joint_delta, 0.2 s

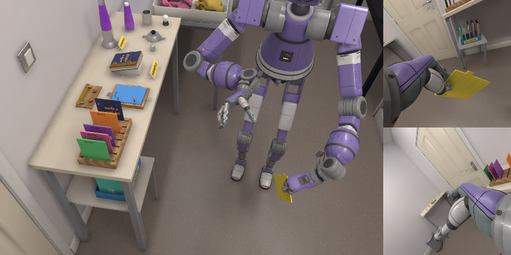R joints 52 40 -56 131 -31 -81 147, 530 -109 1102, 86 48 -20, 51 -85 14, 96, tips 15 -12 123, 21 105 124, 4 106 126, -12 107 122. L joints 52 24 -30 59 75 -62 -56, 523 145 759, -11 -16 -98, -55 83 -8, 0, tips 16 -38 124, 25 -51 126, 7 -52 125, -10 -43 55. Torso joints 476. Base. Camera 1340 -36 2012, -61 -19 -77, -31 95 2

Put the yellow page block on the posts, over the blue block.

R500500500500500501500491t500512501i500490501m500494499r500493500 L512505497523493483534501t505466482i494517491m497515491r500500500 B500500500
